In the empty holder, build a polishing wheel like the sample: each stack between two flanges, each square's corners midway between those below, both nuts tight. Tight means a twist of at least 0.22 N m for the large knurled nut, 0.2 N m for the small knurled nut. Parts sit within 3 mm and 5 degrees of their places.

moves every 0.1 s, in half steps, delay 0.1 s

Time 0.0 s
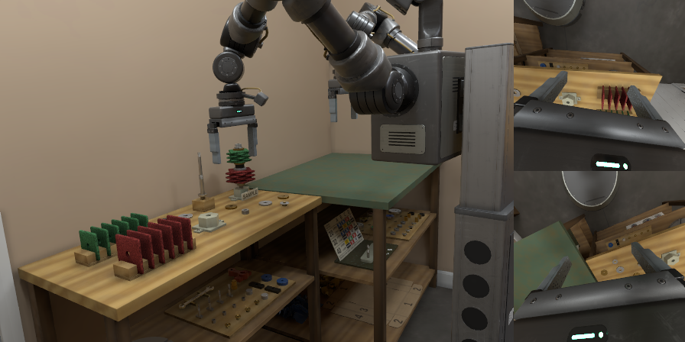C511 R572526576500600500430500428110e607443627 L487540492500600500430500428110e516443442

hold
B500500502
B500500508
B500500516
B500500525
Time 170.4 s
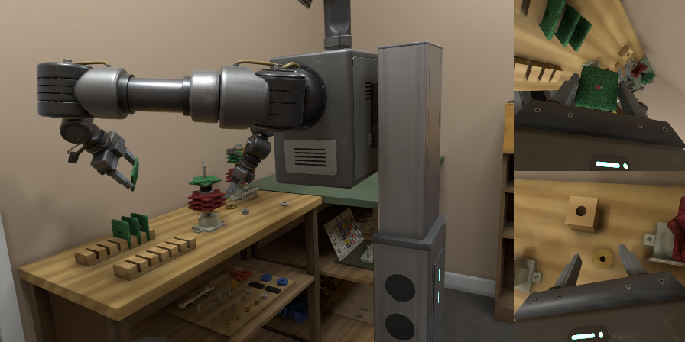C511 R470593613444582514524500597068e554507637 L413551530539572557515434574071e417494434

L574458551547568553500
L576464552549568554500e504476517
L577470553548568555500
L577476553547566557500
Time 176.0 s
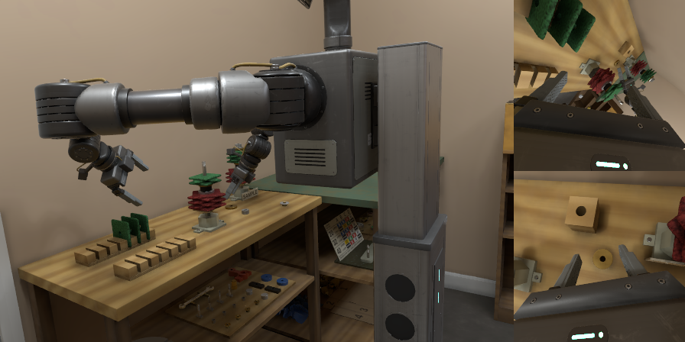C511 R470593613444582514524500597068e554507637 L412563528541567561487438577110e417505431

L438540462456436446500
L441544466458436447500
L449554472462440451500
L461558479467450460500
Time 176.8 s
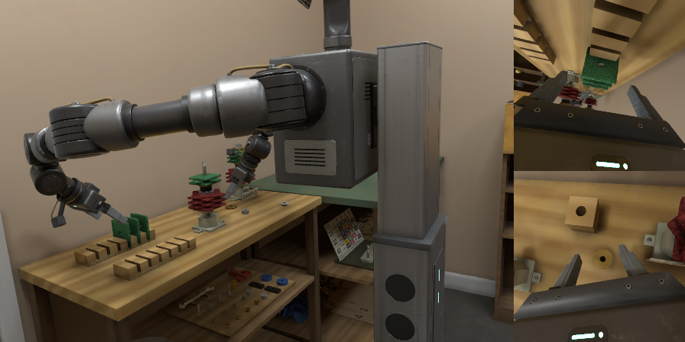C511 R470593613444582514524500597068e554507637 L395582519540571558418500557110e417514441

L502508501
hold
hold
hold
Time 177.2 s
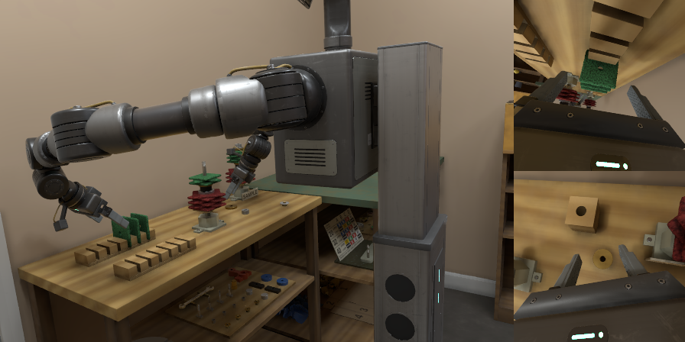C511 R470593613444582514524500597068e554507637 L395584519540571558418500557110e417515441

L507524509
L513548516
L513550516
L508536512
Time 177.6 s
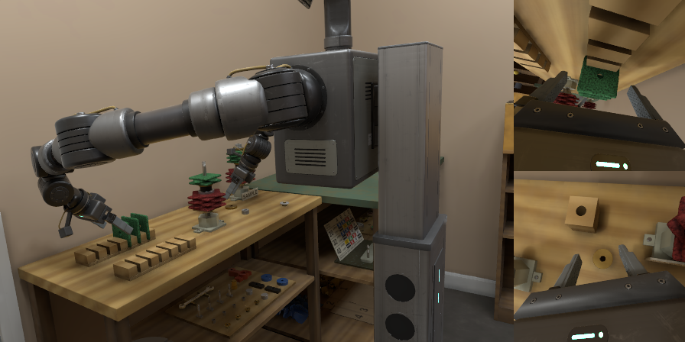C511 R470593613444582514524500597068e554507637 L397590522540571558418500557110e418518443

L506522507
L505512504500500500461
L502506501
L502504501
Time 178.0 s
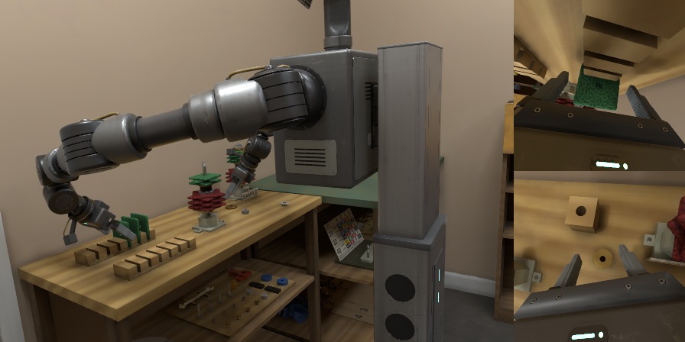C511 R470593613444582514524500597068e554507637 L398595523540571558418500557099e419522445

L500502500
hold
hold
hold
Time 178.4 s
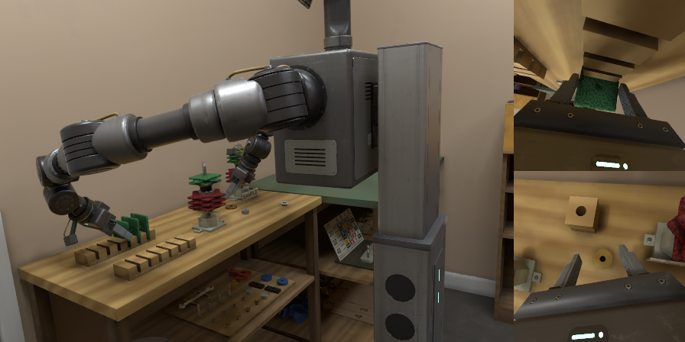C511 R470593613444582514524500597068e554507637 L398595523540571558418500557072e419522446

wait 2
L500484500
L500462500
L502426501501502503500
L507400505505508509500e491440466
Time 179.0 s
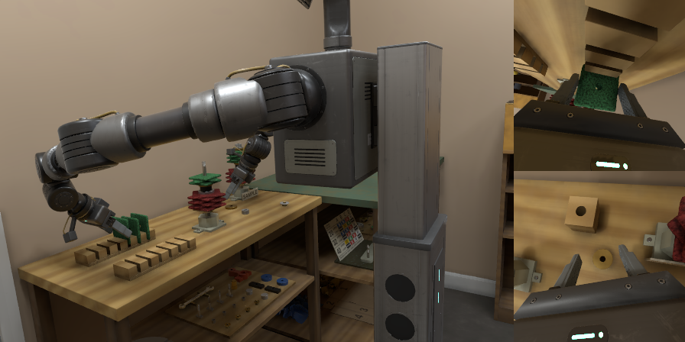C511 R470593613444582514524500597068e554507637 L398591523540571558418500557072e418520444

L519390511517524531500
L533392519529542554500
L547404527532550566500
L557414535531554570500
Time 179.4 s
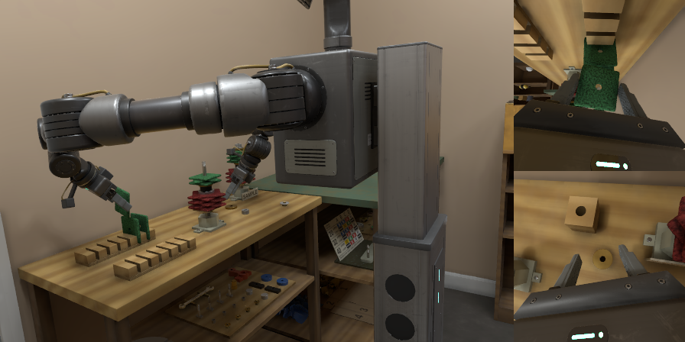C511 R470593613444582514524500597068e554507637 L403567526532573561436469571072e417506431

L566426539528556571500
L571432543525556574500
L577440544522556575500
L581444546518556575500
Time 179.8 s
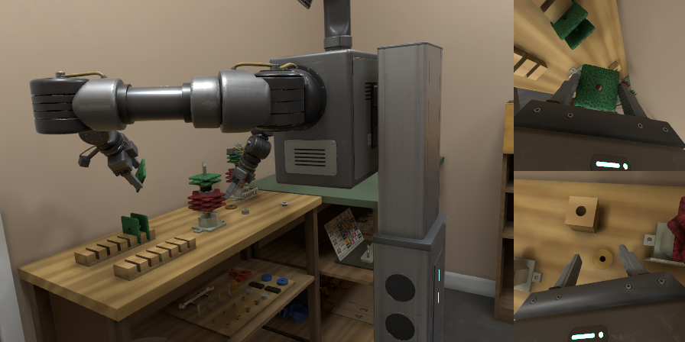C511 R470593613444582514524500597068e554507637 L417551535517574565496435576072e417497429

L582452548514554574500e503448543
L584458552511554575500e506444557
L584468552507554575500
L584474552504556578500
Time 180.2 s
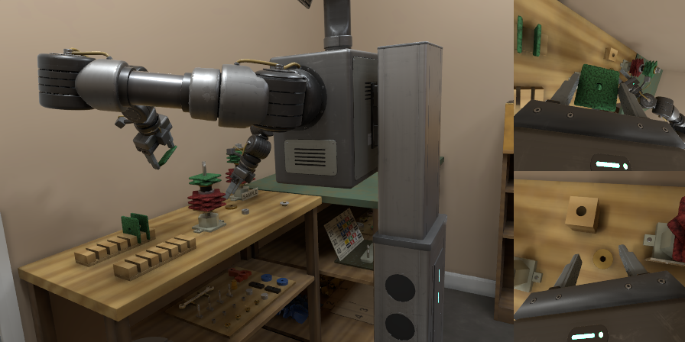C511 R470593613444582514524500597068e554507637 L433542544504573568554441560072e418488437

L584486552501554579500
L578500551497550573500
L560520543498536551500
L540534533498520530500
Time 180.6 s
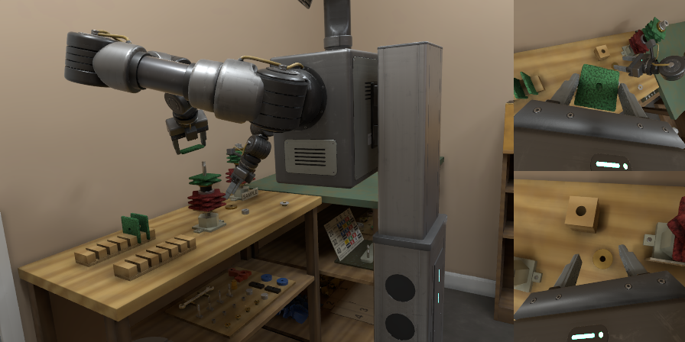C511 R470593613444582514524500597068e554507637 L453539557489571569596491525072e424478463

L519534517499508513500e512508542
L506526507
L501514503500500500500
L502508501
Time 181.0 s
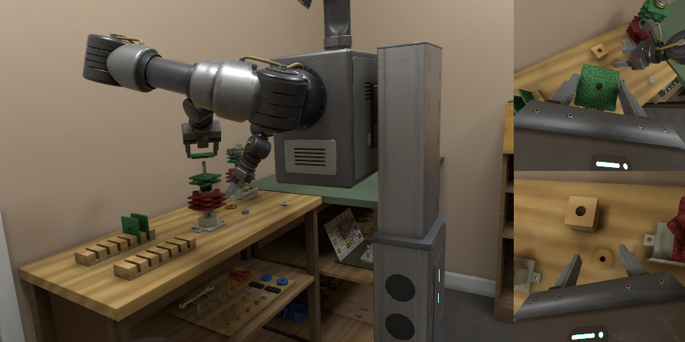C511 R470593613444582514524500597068e554507637 L456545561486571569598500519072e425479469

hold
hold
hold
hold
hold
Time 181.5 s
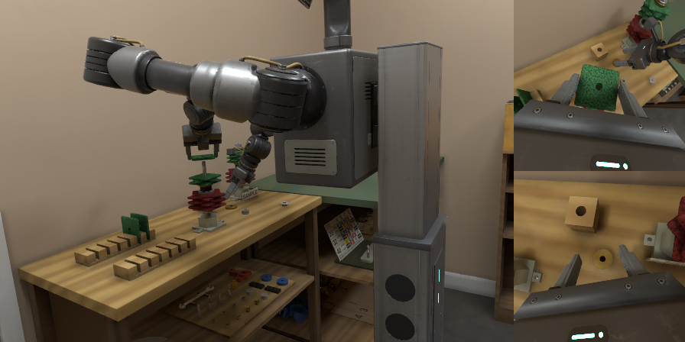C511 R470593613444582514524500597068e554507637 L456546561486571569598500519072e425480469

L501506503
L502512505
L501514503
L500512500
L500512500
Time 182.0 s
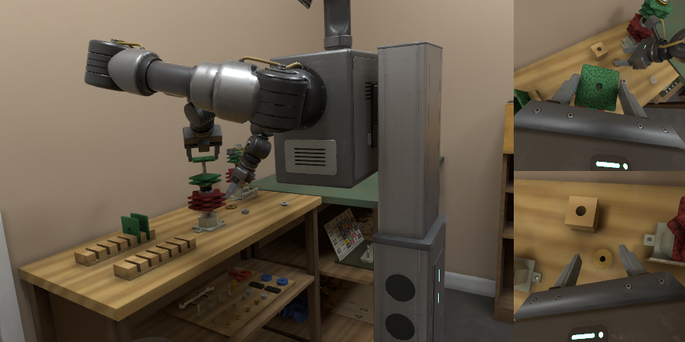C511 R470593613444582514524500597068e554507637 L457548562486571569598500519072e425482470

L500514500
L500522500
L500530500
L500534500
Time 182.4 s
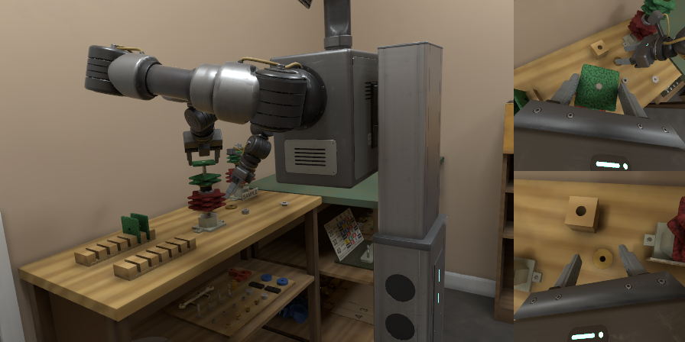C511 R470593613444582514524500597068e554507637 L457553562486571569598500519072e424486471

L500532500
L501524498
L501514498500500500539
L500508500
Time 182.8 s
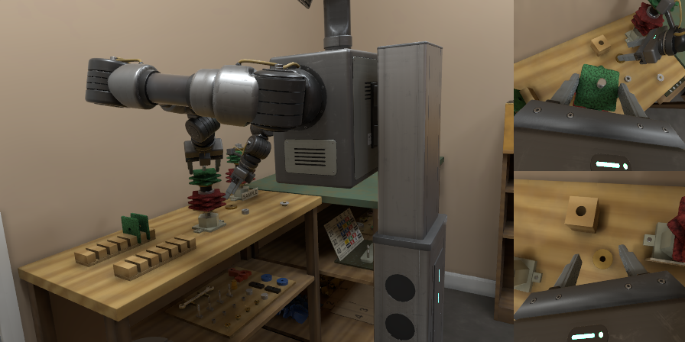C511 R470593613444582514524500597068e554507637 L457559562486571569598500520072e424491471

L500504500
hold
hold
hold
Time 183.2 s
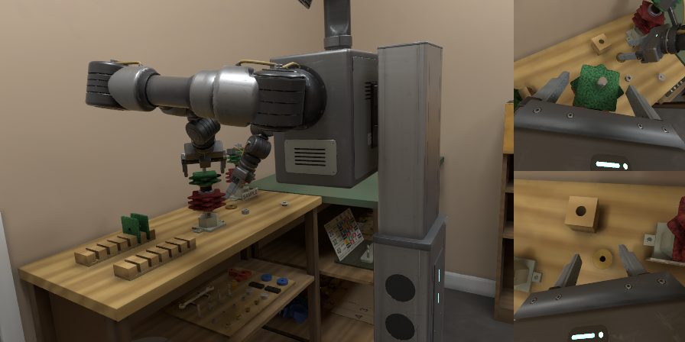C511 R470593613444582514524500597068e554507637 L457560561486571569598500520110e424492471

hold
L500500500
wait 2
L500486496
L495472487501496494500
L475460472502482475500
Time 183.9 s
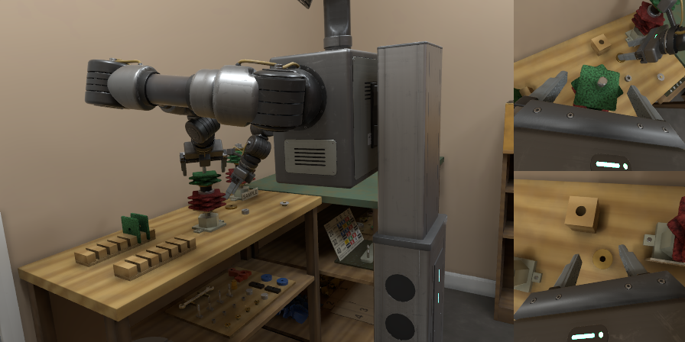C511 R470593613444582514524500597068e554507637 L456558561487571569598499520110e424491471

L454460456502468455500
L435468448500456439500e475494400
L425482446498448429500
L421494446496446429500
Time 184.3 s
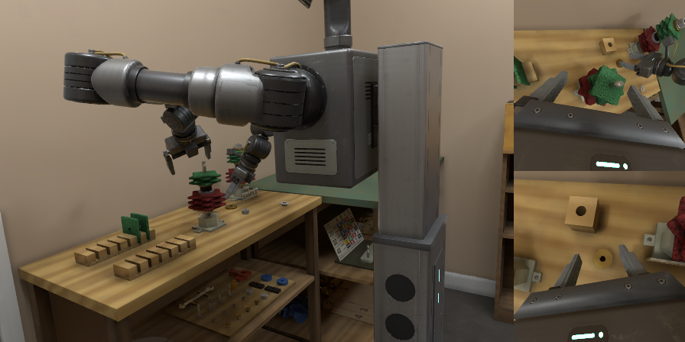C511 R470593613444582514524500597068e554507637 L446551552495574567583465544110e419488455

L421504446491444429500
L418510447489444430500
L417516449486444431500
L418524452484442432500
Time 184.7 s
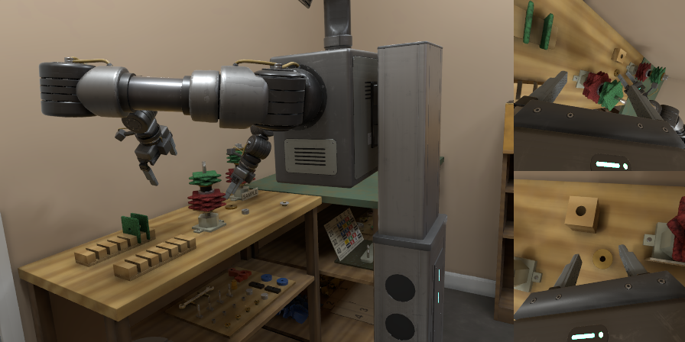C511 R470593613444582514524500597068e554507637 L426552539510577562522437575110e417495433

L419530454481440433500
L423538456476442433500
L426544459474442434500e496520509
L434556467470440437500e494522528
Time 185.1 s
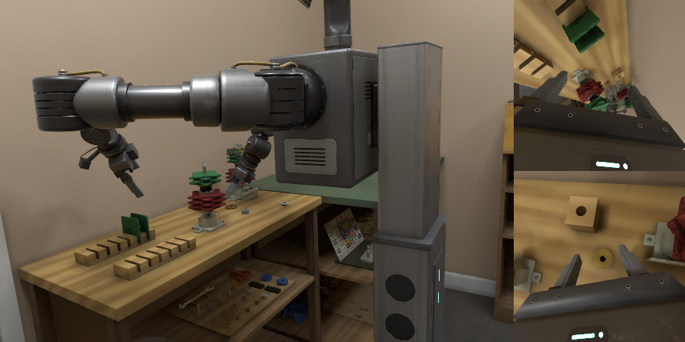C511 R470593613444582514524500597068e554507637 L409560529524579557457456579110e417500431

L444566474471442442500e498528540
L461578485472450449500e499538552
L477582497475460461500
L493566506483476478500
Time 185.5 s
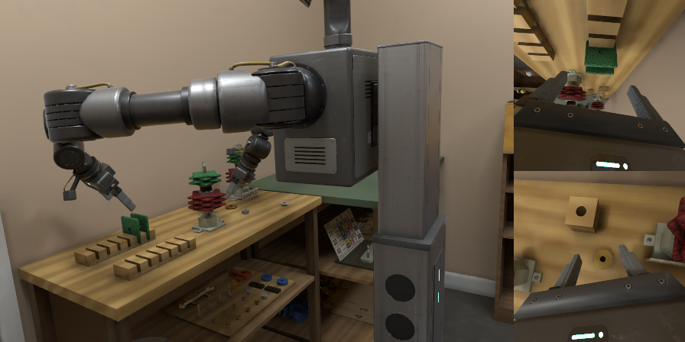C511 R470593613444582514524500597068e554507637 L400574525534579552423492563110e416506439

L501540509494490493500
L505526504498498499500
L503514503
hold
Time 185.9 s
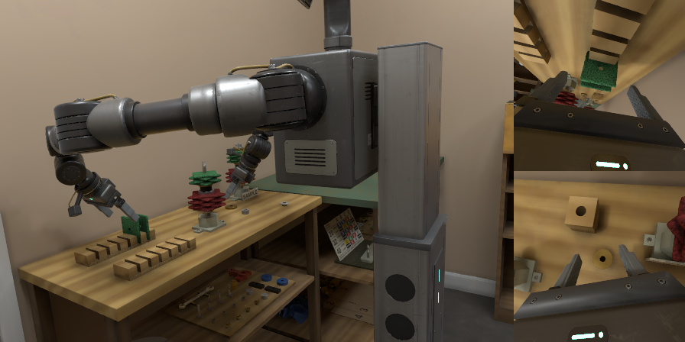C511 R470593613444582514524500597068e554507637 L400583526535579551418500557110e417512445

hold
hold
hold
L506526507
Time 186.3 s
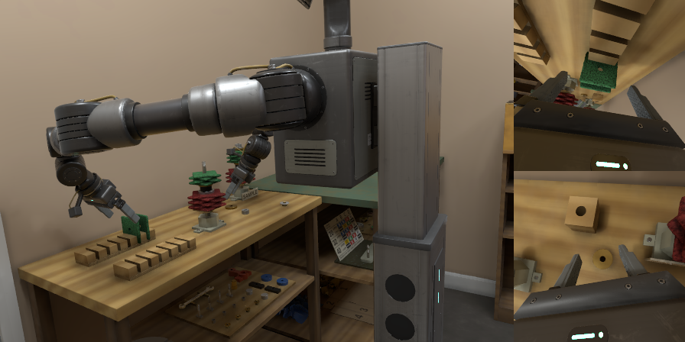C511 R470593613444582514524500597068e554507637 L400583527535579551418500557110e417512445

L511552516
L511552516
L506536511
L506522507
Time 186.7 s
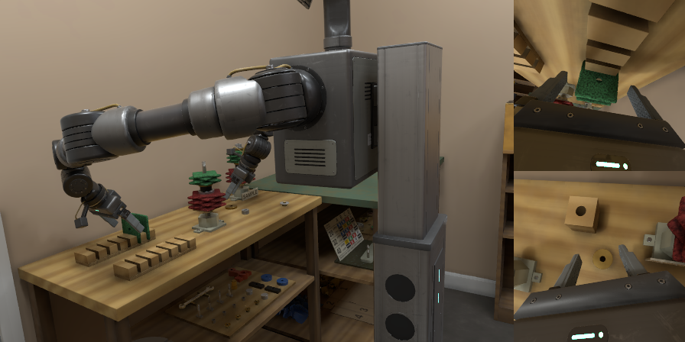C511 R470593613444582514524500597068e554507637 L402592529535579551418500557110e418517448

L504514502500500500461
L500506500
L499504502
hold
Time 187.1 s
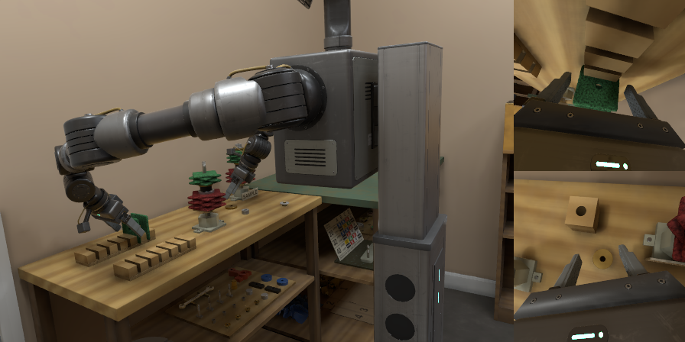C511 R470593613444582514524500597068e554507637 L403595530535579550418500557090e419519450

hold
hold
hold
hold
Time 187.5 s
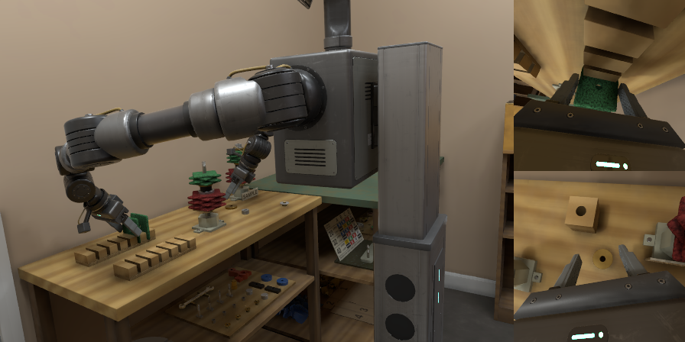C511 R470593613444582514524500597068e554507637 L403595530535579550418500557072e419519450

hold
L500484500
L500462500
L502428501503504503500
L506402501506512507500
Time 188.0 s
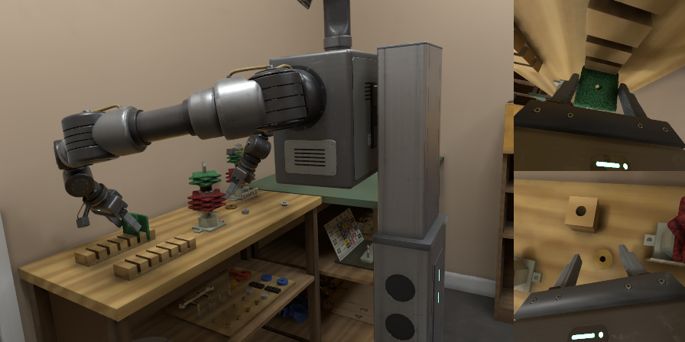C511 R470593613444582514524500597068e554507637 L403590530535579551418500557072e418517449

L515394506519536521500
L523404512534560537500
L531416518541574546500e499442478
L539424521542576549500
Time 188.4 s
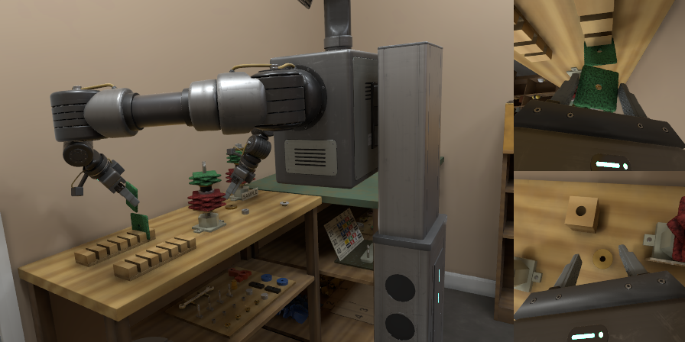C511 R470593613444582514524500597068e554507637 L406568532536577553443473578072e417506444

L546432524542574549500
L552438527544572549500
L555442530546572550500
L558446532546572550500
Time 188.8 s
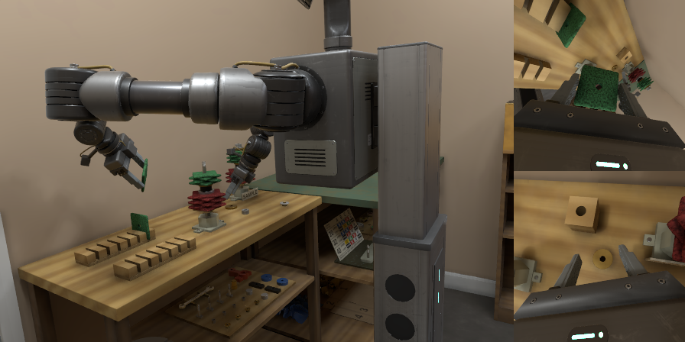C511 R470593613444582514524500597068e554507637 L417554538538573557506437577072e417496440

L562450533547572553500
L566456535546570555500
L567462536546566555500
L569466536548566555500
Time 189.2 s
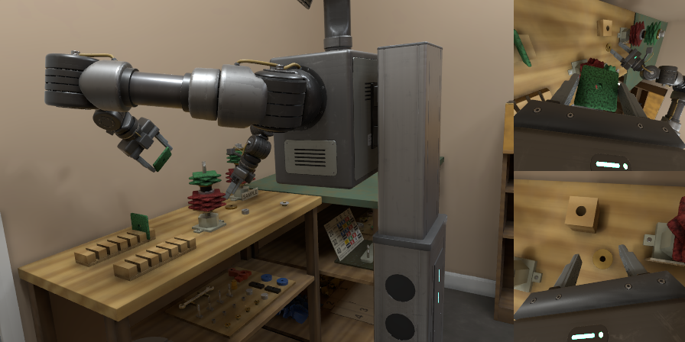C511 R470593613444582514524500597068e554507637 L432542546540569561571435526072e418489441

L567474536548566555500e505474518
L568480538548566555500e506478527
L568492538547564557500
L567504537546560555500
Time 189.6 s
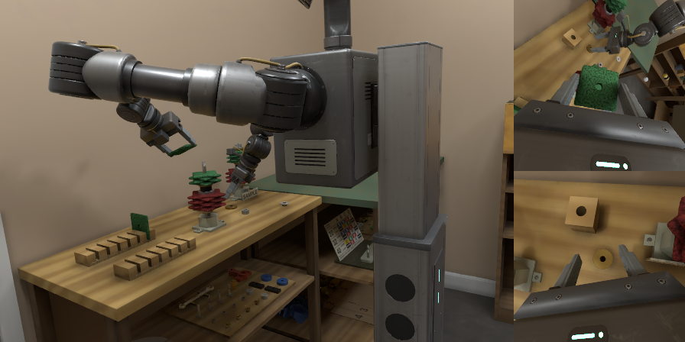C511 R470593613444582514524500597068e554507637 L445538553543565563590466474072e419485445

L554520532535544539500
L538534523522526525500
L523532512510512511500
L511522505
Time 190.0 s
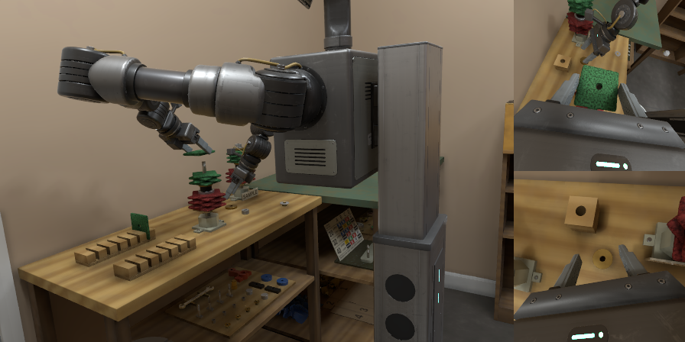C511 R470593613444582514524500597068e554507637 L456543560544562565583500444072e419487451

L504514502
L502508501
hold
hold
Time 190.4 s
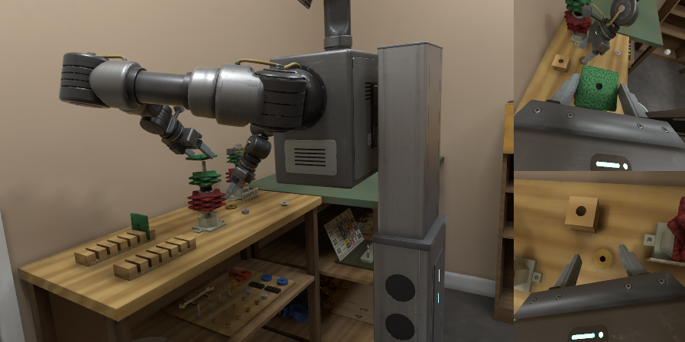C511 R470593613444582514524500597068e554507637 L457546560544562565583500444072e419489453

L500500500
hold
L502500501
L505506504
L508510506
L507512505
L504510502502498501500
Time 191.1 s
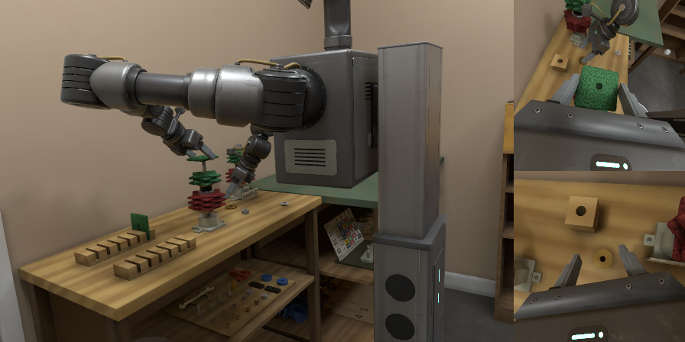C511 R470593613444582514524500597068e554507637 L458547561544562565583499444072e419490454

L500510500
L499512497500500500500
L501522498
L500526500
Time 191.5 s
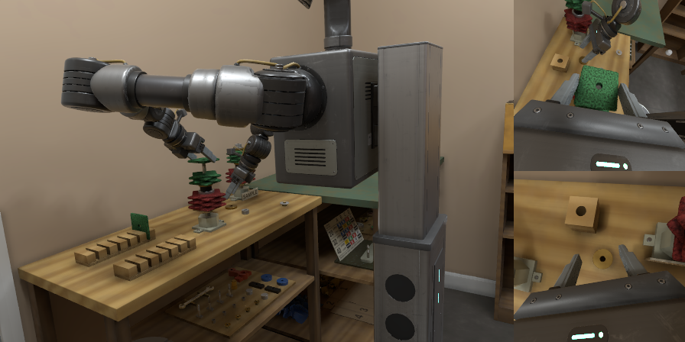C511 R470593613444582514524500597068e554507637 L458550561544561566583500445072e419492454

L499528502
L500528500
L501522498
L500512500500500500538
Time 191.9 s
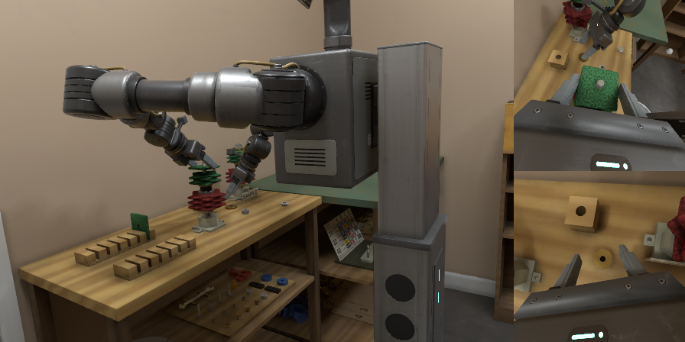C511 R470593613444582514524500597068e554507637 L458556561544561566583500445072e418496455

L500508500
hold
hold
hold
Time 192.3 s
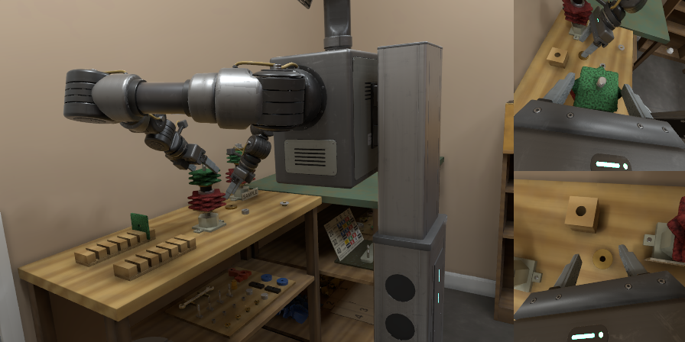C511 R470593613444582514524500597068e554507637 L458558561544561566583500445093e418497455

hold
L500500500
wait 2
L498486495498498499500e499484493
L490474489495494496500e499476487
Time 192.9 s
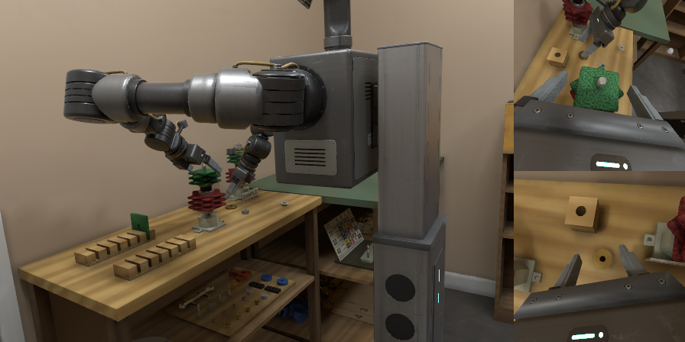C511 R470593613444582514524500597068e554507637 L458558561544561566583500445110e418497455

L473468477485480478500e497478471
L457472468472462460500e495490461
L443482465461448448500
L440496463457444442500
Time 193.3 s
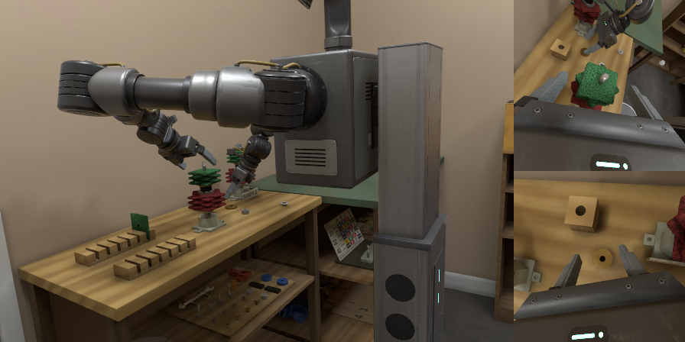C511 R470593613444582514524500597068e554507637 L451551556543562565590475465110e418493447

L440506463454440439500
L439512465455440442500
L439518465455438442500
L440522468455438442500
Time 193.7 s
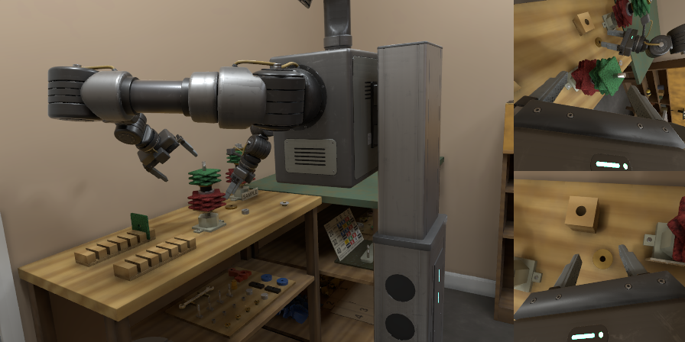C511 R470593613444582514524500597068e554507637 L439553549543564564577437512110e417496442

L438526467455438443500
L440528468456438444500
L441530470456436444500
L441534470456436444500
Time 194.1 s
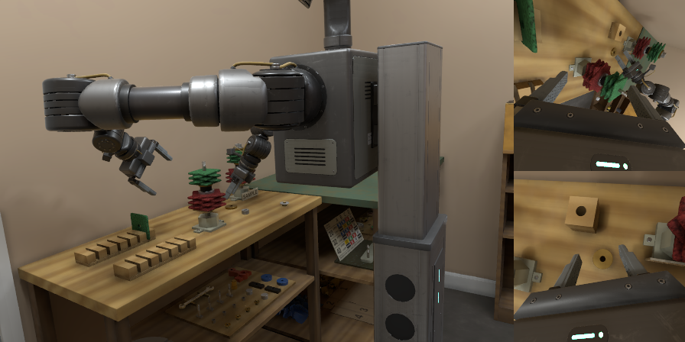C511 R470593613444582514524500597068e554507637 L426558542542566562528426561110e416501438

L443538471456436444500e498518504
L446542473456436444500e501520509
L449544476456434444500e503526512
L454548480458434447500e501528518
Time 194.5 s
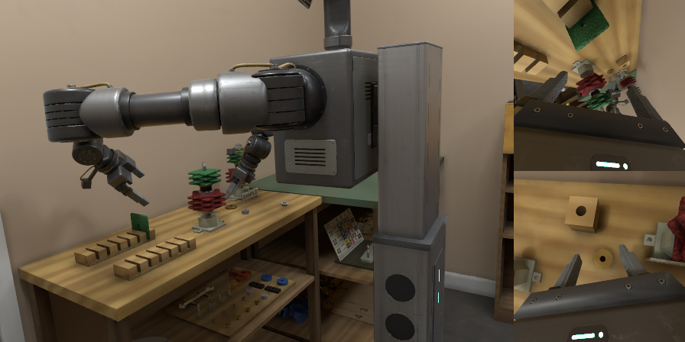C511 R470593613444582514524500597068e554507637 L413566535541569560465452580110e416506438

L462554486461440453500
L473558493469450461500
L485550500481468474500
L497536507491488490500
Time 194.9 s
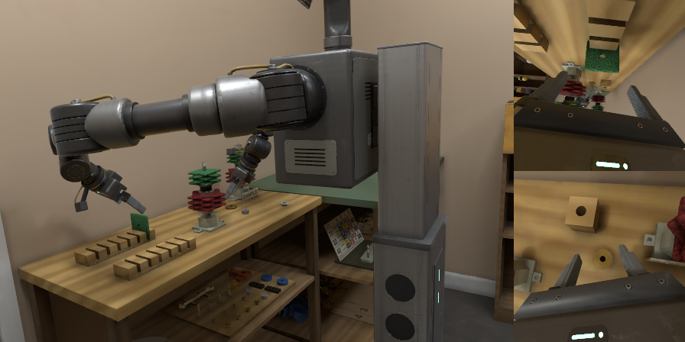C511 R470593613444582514524500597068e554507637 L405578532540570559421494561110e417513443

L504524506
L504514506
L501506503
hold
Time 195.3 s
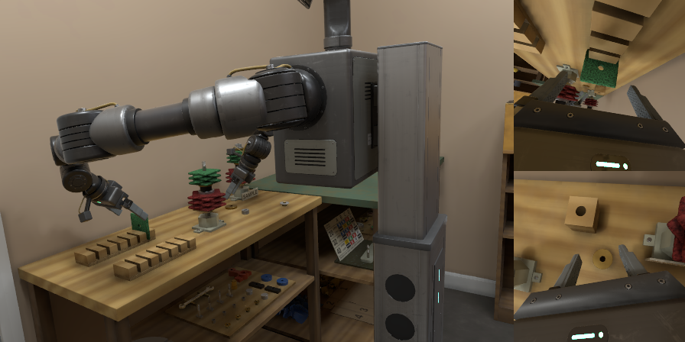C511 R470593613444582514524500597068e554507637 L405583533541571558418500557110e418517446

L501500498500498500500
hold
hold
L507526509
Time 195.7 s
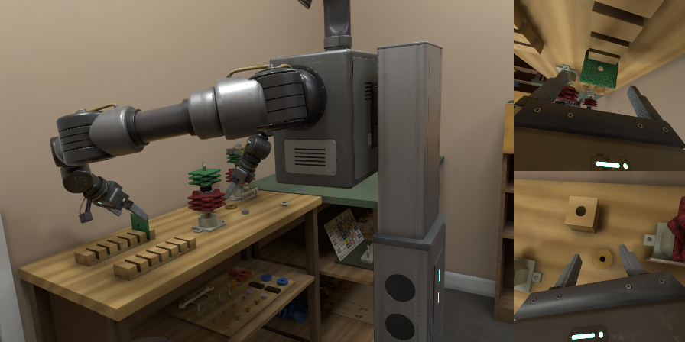C511 R470593613444582514524500597068e554507637 L405584533540571558417500556110e418517445

L513550516
L513550516
L508536512
L506520507
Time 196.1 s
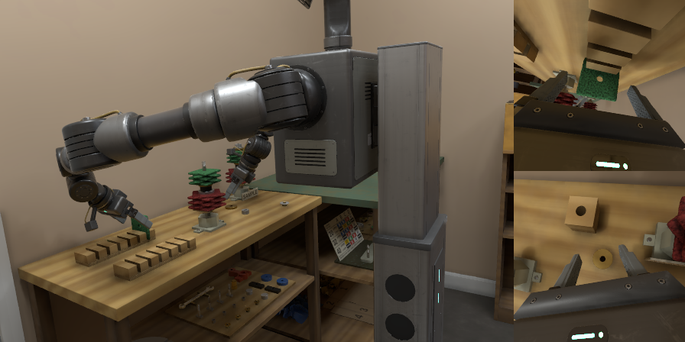C511 R470593613444582514524500597068e554507637 L407592536540571558418500557110e419523449

L506512502500500500461
L501506503
L499504502
hold
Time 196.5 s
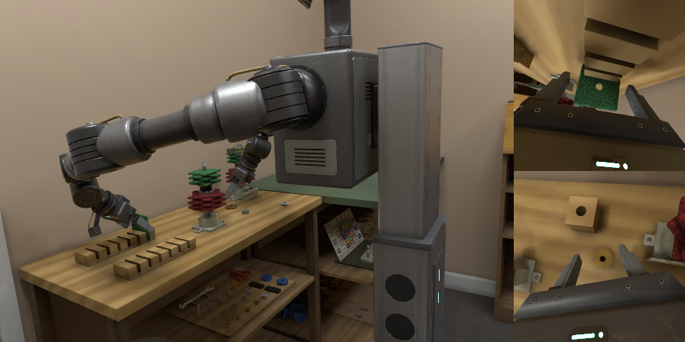C511 R470593613444582514524500597068e554507637 L408595537540571558418500557094e419524450

L502500501
hold
L500500500
hold
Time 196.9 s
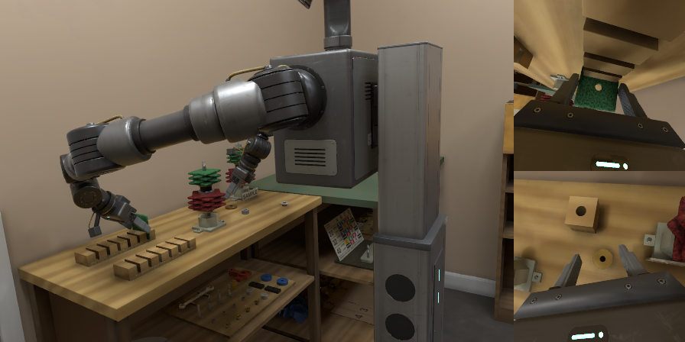C511 R470593613444582514524500597068e554507637 L408595537540571558418500557072e420524450

hold
L500484500
L500464500
L502430501503502503500
L510406502506508511500
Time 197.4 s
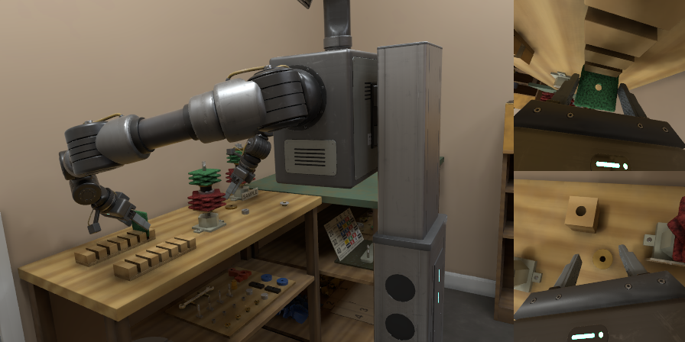C511 R470593613444582514524500597068e554507637 L408591537540571558418500557071e419522449

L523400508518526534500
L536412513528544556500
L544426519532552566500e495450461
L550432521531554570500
